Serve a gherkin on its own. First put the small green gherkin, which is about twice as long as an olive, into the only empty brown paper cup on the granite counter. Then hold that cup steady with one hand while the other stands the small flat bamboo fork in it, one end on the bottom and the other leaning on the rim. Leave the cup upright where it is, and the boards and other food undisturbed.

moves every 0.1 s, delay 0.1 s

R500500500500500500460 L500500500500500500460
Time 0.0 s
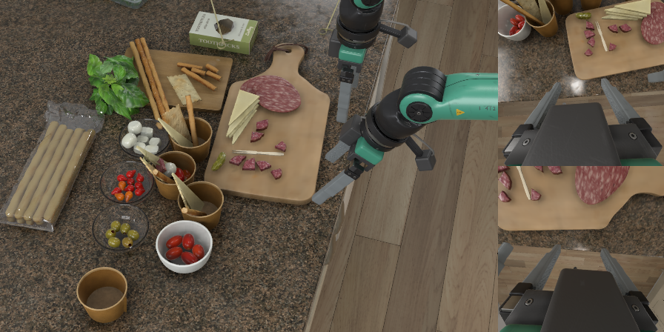C549 R541740497500600500529500596080e583636508 L528739452454588514529500596080e609660427

R497500499500500501460 L503499502500502500460
R492500498499500504460 L508497504501505501460
R482499495497500509460e512513503 L518494509502510502500
R473497493496500514473e523523506 L527491514503516503460
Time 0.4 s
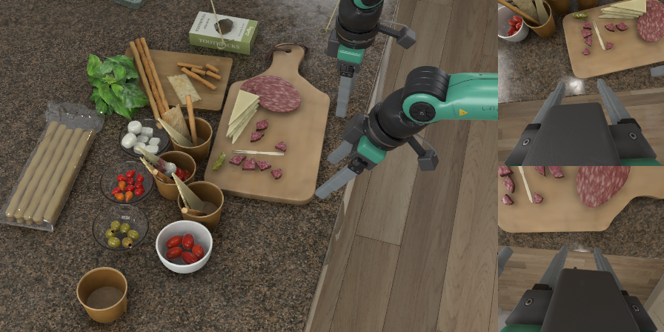C549 R538740496495600499529503596040e584637509 L530738454454587517535500594050e612660427

R471495492496497518500e530528507 L534489518503520504464
R476493492499492518500e531526506 L537488519503522504500
R484492493501488518500 L538487519503523504500
R491491495503486517500 L538487519504523504500
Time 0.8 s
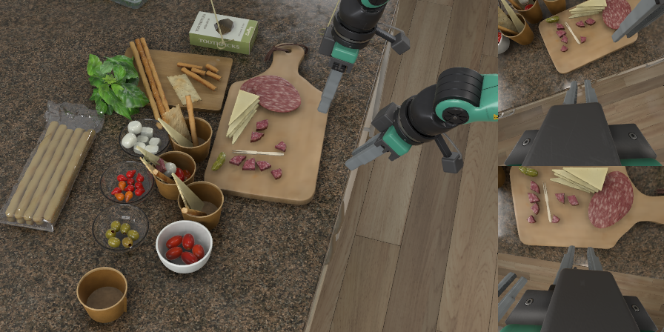C549 R529737493474597495520510598024e595646511 L543734460457584532558499582014e623659423

R500492498504485517500 L538488519504523504500
R508491501506485517500 L537488519504522504500
R519491504506485516500 L532489517503519503500
R528491507507485514500 L525492513502515502500
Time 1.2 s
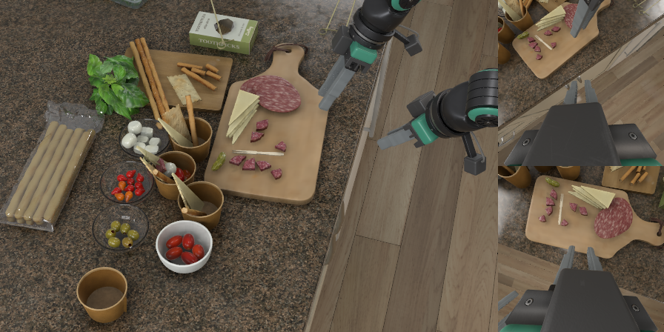C549 R531734493456590494499506600024e612655515 L556729467463581546578499563014e632656420

R529492508506488511500 L516495508502509501500
R524494507505491508500 L508498504501504501500
R515497505
R507499502501498502500
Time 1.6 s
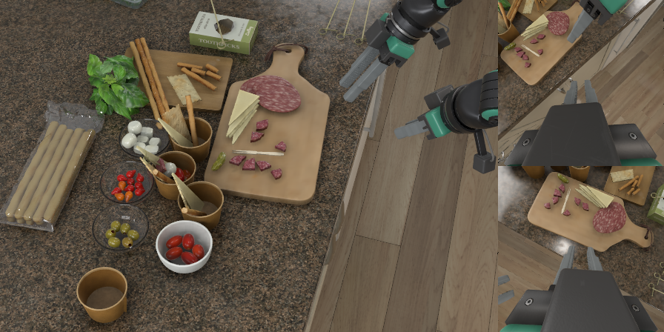C549 R541732496447585493486499599024e627660520 L561728469466579550583499556014e634655419

hold
hold
hold
B501499503
B505495510
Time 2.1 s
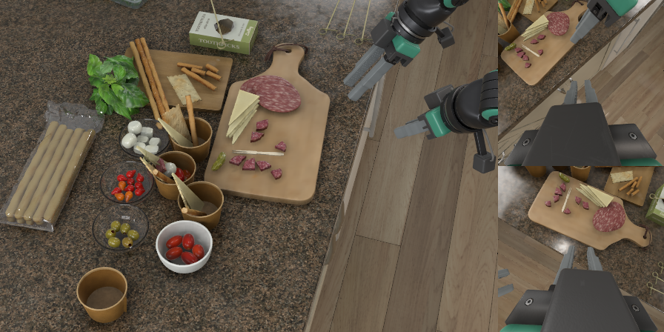C549 R541732496447584493486499599024e628660520 L561728469466579550582500557014e634655419

B510491519
B515486529
B520482539
B525478548
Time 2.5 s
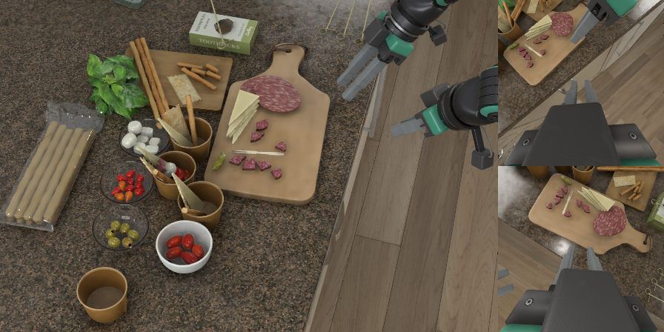C549 R536732496447584490479499598024e620660527 L558728470463579548578500562014e635655427

B529474555
B532471562
B535469568
B538467573
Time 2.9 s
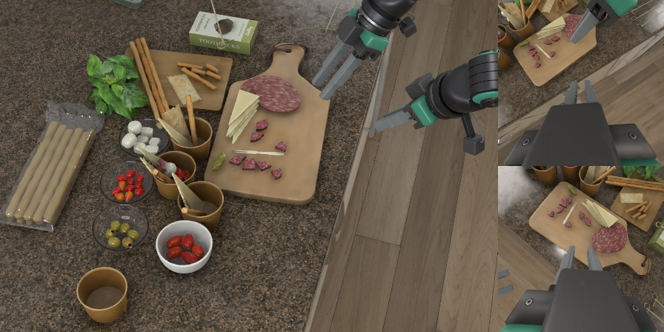C549 R525732495450585481463499593024e600660541 L550728474455579541567499575014e633655445

B541466577
B543465579
B543464581
B543464581
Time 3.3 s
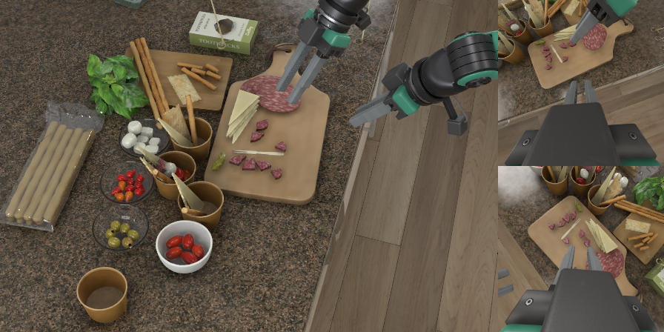C549 R509732491456584470442499582024e571660553 L539728476447579529548499588014e626655468

B542464580
B541465577
B539467574
B536469570
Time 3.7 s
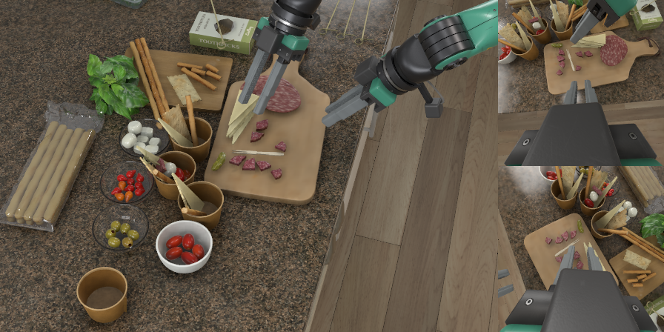C549 R495732483464585460425499566024e541660558 L527728476441579516525499597014e614655488

B533471564
B530474557
B526477550
B521481541
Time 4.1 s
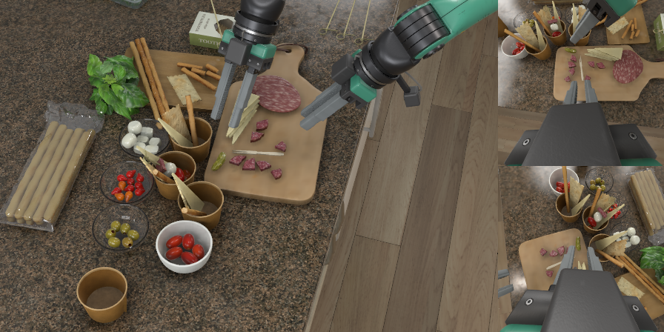C549 R485732474472585454414499550024e518660557 L518728473439579505507499600014e602655501

B516485532
B511490523
B507494513
hold
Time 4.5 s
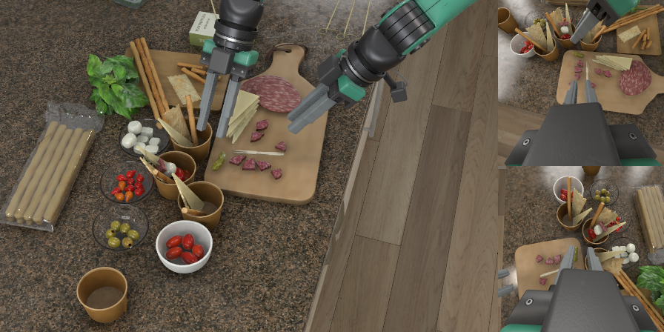C549 R482732470477585452409499542024e509660555 L515728472439579499498499600014e597655506

R500500500
hold
hold
hold
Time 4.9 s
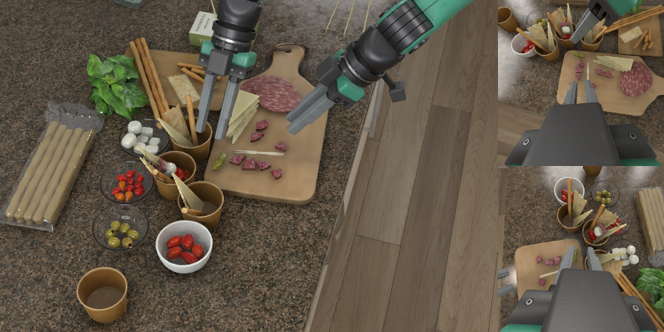C549 R482732470477585452409499542024e509660555 L515728472439579499498499600014e597655505

hold
R501506499502502500500
R503513498504504500500
R504525496506507499500
R505533495507509499500
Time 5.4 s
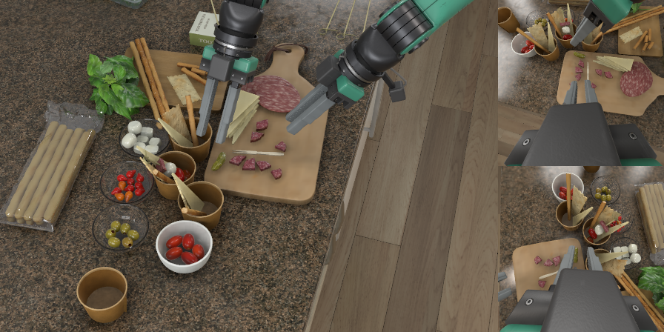C549 R482736469475586456411497546024e508659551 L515728472439580499498500600014e597655505

R505534496506508499500
R504529498504506500500
R502521500
R501515500
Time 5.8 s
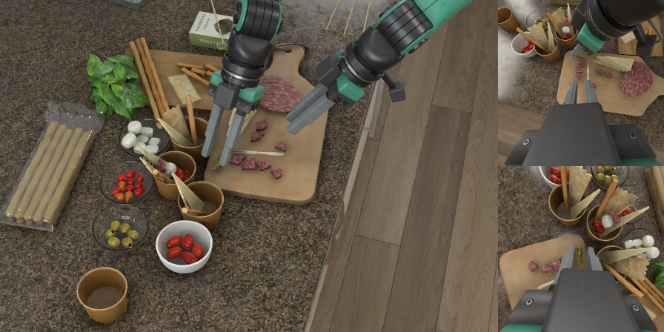C549 R484747468472589464415495553024e507655538 L515728471439580499498500600014e597655505

R500508500
hold
hold
R500500500500500500497
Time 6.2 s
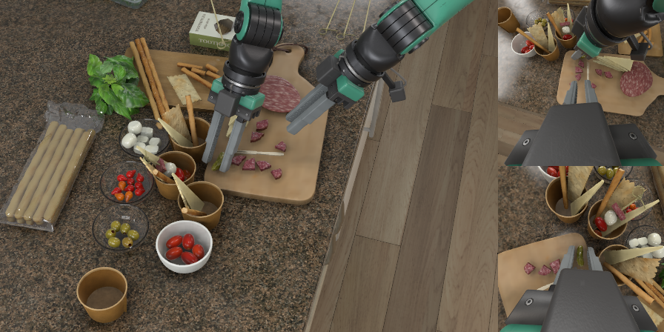C549 R484749468472589464415495553024e507654536 L514728472439580499498500600014e597655505

hold
R500501500500500500497
hold
hold
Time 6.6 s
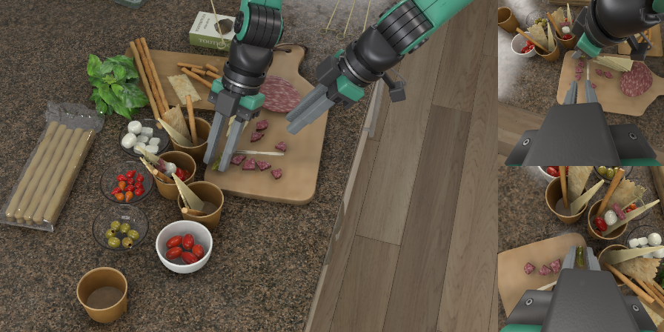C549 R484750468472589464415495553019e507654536 L514728472439579499498500600014e597655505

hold
R500500500500500500497
hold
R500500500500500500497
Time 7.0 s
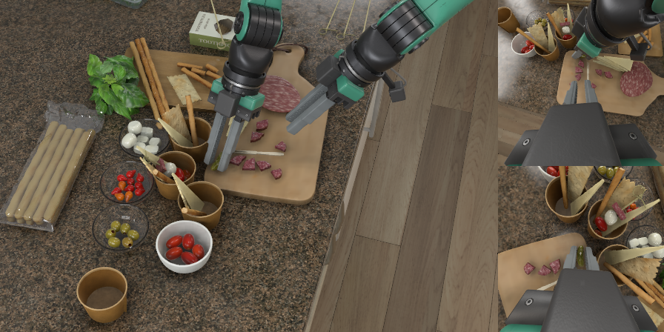C549 R484750468472589464415495553016e507654536 L514728472439579499498499600014e597655505

hold
hold
R500500500500500500497
hold
R500500500500500500496
R500500500500500500508
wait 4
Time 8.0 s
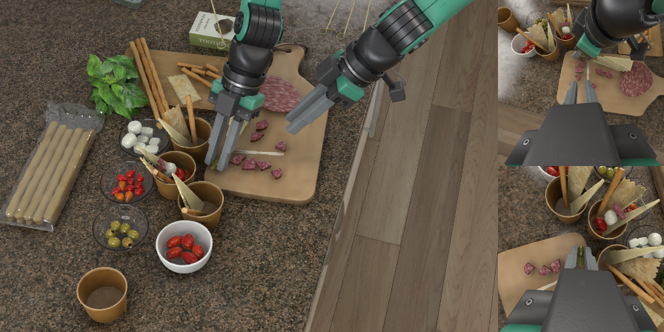C549 R484750468472589464415495553014e507654536 L514728472439579499498499600014e597655505

hold
R500493500 L495505502500501501500
R500484500498499500500 L489512505500503501500
R499470502496500500500 L479522509500505502500
R496460505494501500500 L473528512500507503500
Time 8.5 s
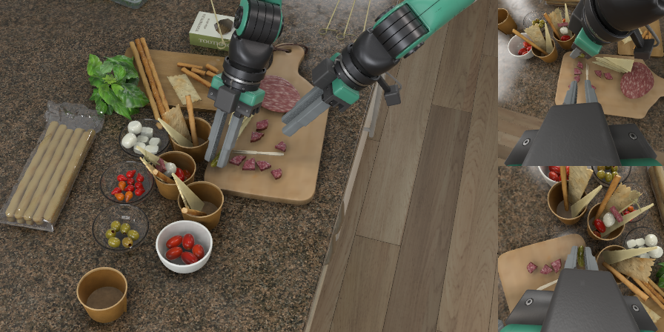C549 R484744468472588462415496553014e508657542 L511732473438579501501499600014e595656502

R489455511491505499500 L474526511500506503500
R481457518488510497500 L481520509499505502500
R475464524486514496500 L490511505
R472471527486517496500 L496505503500501501500
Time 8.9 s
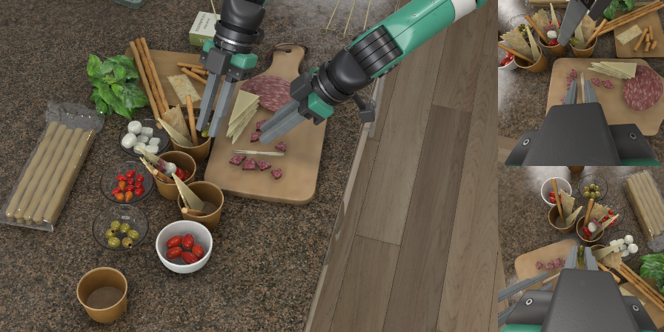C549 R478729473471584453421506561014e509660559 L503740476436577505507500600014e589659495

R473477526488516496500
R476482522490514497500
R483488515493510498500 L500500499
R491494508496506499500
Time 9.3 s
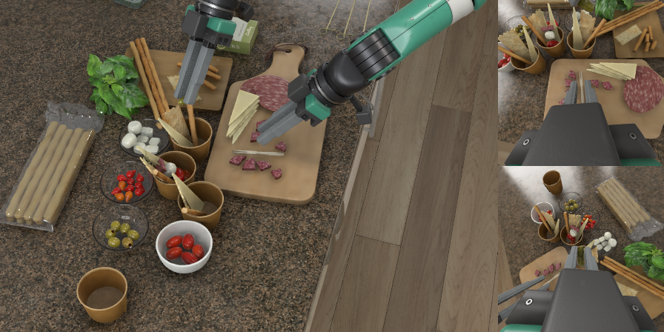C549 R469722481466579448433518572014e512660569 L503740477436576505508500600014e588659495

R496498503
L500500500
hold
hold
L500503500
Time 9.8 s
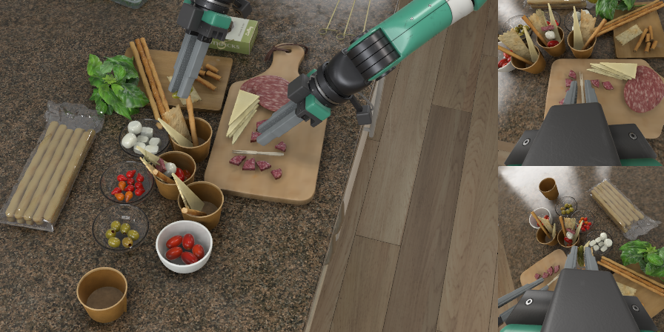C549 R468722482465578448435520573014e512660569 L503740476436576505507500600014e588659495

L500506500
L500512500
L500516500
L500518500
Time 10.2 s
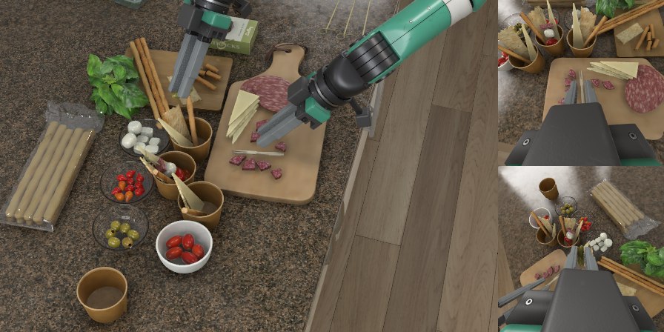C549 R468722482465578448435520573014e512660569 L503743477435576505507500600014e586659494

L501518500500500499500
L500514500
L500511500
L500506500
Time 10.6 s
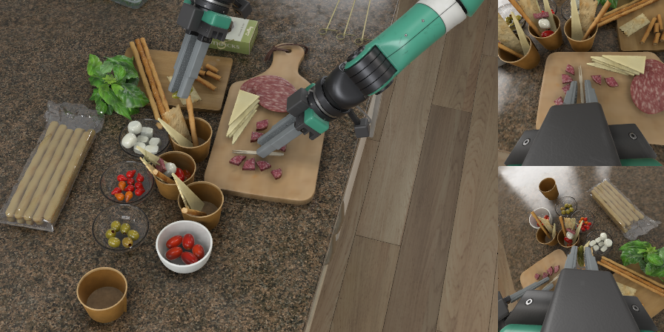C549 R468722482465578448435520573014e512660569 L503749477436577505508500600014e582660492

hold
hold
hold
L500501500500500500496
hold
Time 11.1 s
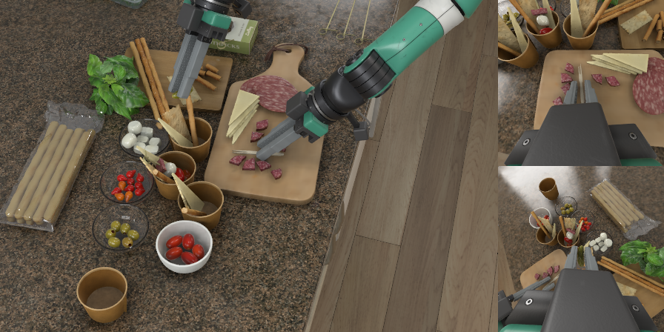C549 R468722482465578448435520573014e512660569 L503750477436577505507500600014e582660492

hold
L500501501500500499497
L500501501500500499497
hold
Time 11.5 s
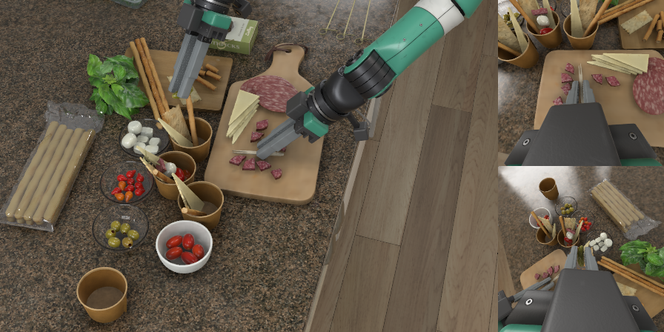C549 R468722482465578448435520573014e512660569 L503750476436577505507500600006e582660492

L501501501500500500497
hold
hold
L501501500500500500505
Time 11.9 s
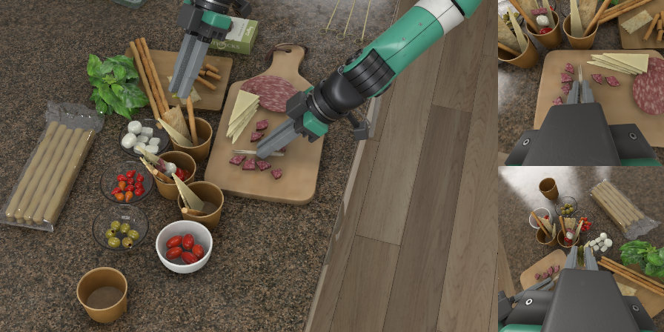C549 R468722482465578448435520573014e512660569 L503750477436577505507500600005e582660492

hold
hold
hold
hold
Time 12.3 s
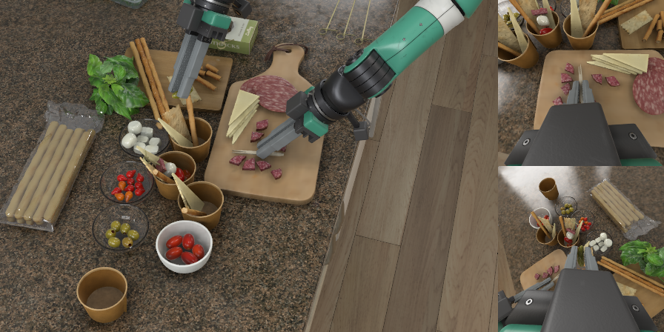C549 R468722482465578448435520573014e512660569 L503750477436577505507500600006e582660492

hold
L501495500
L501487500
L502472499497502500500
L505460496494504500500
L510455492489507499500
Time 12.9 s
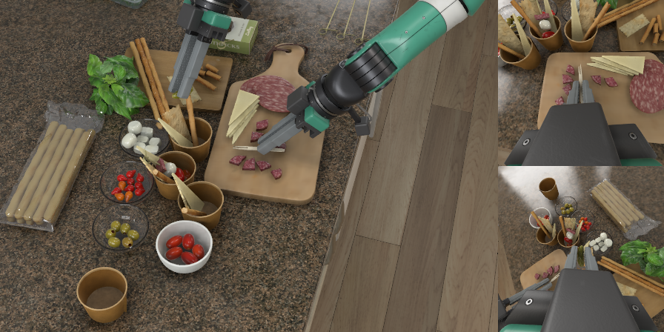C549 R468722482465578448435520573014e512660569 L503744476436577504509502600006e588659495

L514455488486509498500
L516459487483511498500
L517464487483512498500
L514473490486510499500
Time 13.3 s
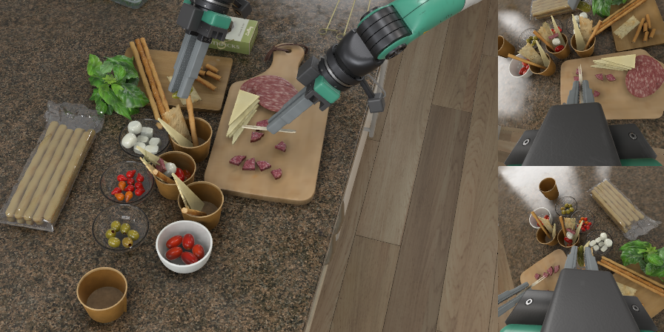C549 R468722482465578448435520573014e512660569 L509728472438579498521519596006e597656501

L509481492490507499500
L505490496
hold
hold
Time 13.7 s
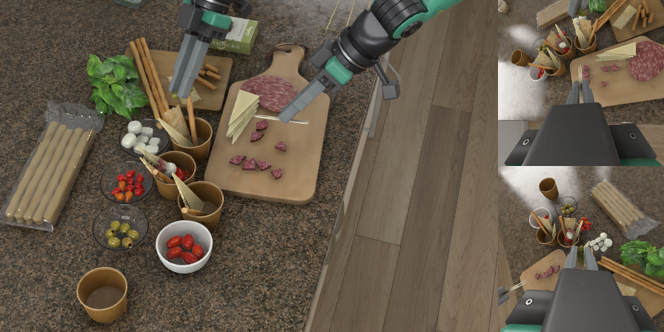C549 R468722482465578448435520573014e512660569 L512721470439579494528529591006e599655504

hold
hold
B506502502
B516505506
B527508510
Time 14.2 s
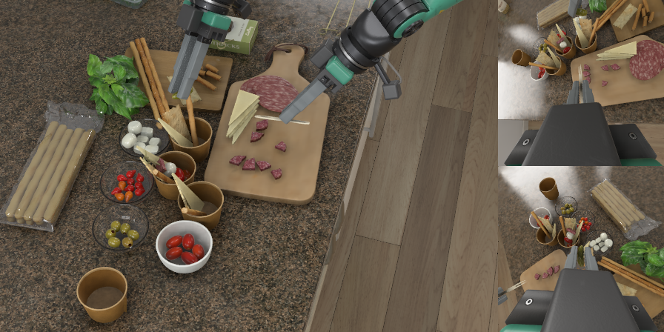C549 R467722479465578448434520573014e511660567 L511722467439579493528529592006e598655502

B538511514
B547514517
B554516520
B559517522
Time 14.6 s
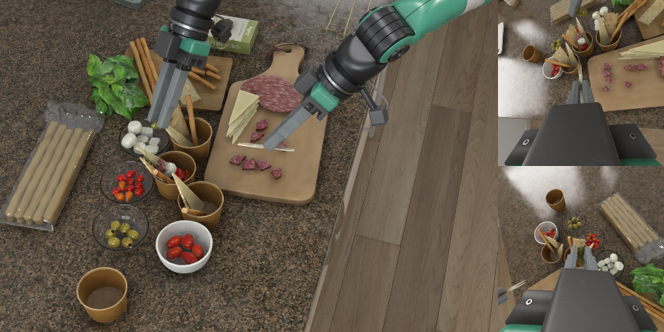C549 R459722459468578446431520569014e498660548 L503721449440579490523529593006e588655488

B562518523
B563519523
B561519523
B558518522
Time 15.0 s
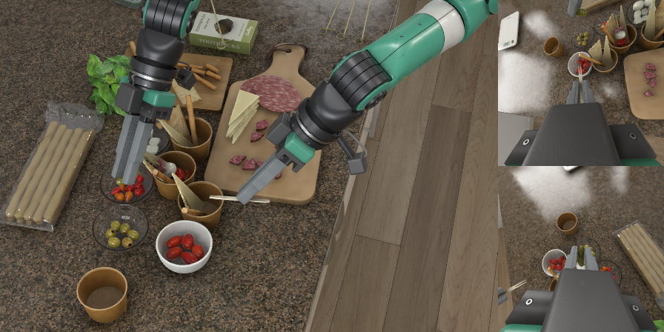C549 R448722429472578444426520564014e481660521 L493721422440579486517529594006e576655467

L500500500 B552516519
B545513517
B536510514
B526507510
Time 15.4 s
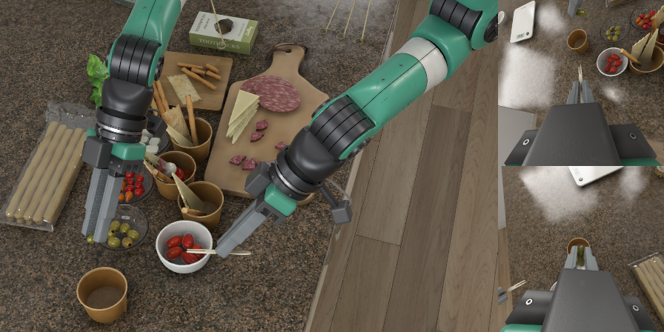C549 R442721407475578443423520560014e470660500 L487721402441579483512529595006e567655451

B515505505
hold
hold
hold
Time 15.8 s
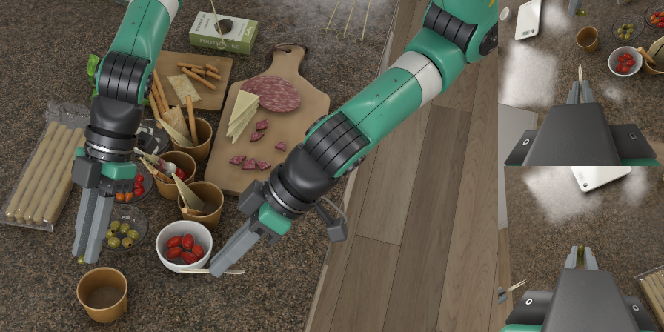C549 R441722403475578443422520560014e468660496 L486721399441579482511529595006e566655448

hold
hold
R501507500502502499500
R503515500504505498500
